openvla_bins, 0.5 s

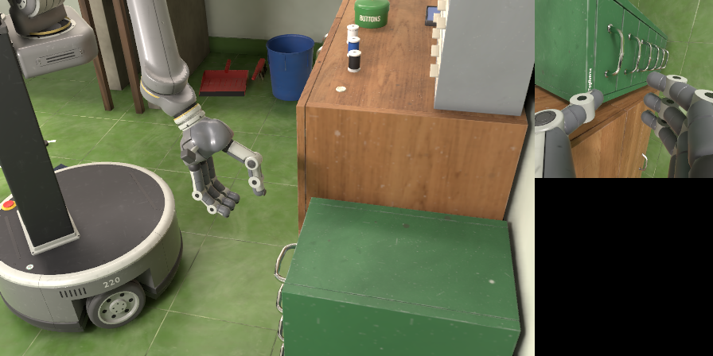R -53 33 1155, 53 81 24, -80 39 47, 55, tips 0 -40 176, 30 38 178, 0 38 178, -30 38 178. Camera 859, -5 -81 -59

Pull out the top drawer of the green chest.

132 179 106 149 145 95 92 128 128 128 128 128 128 128 128 128 128 128 128
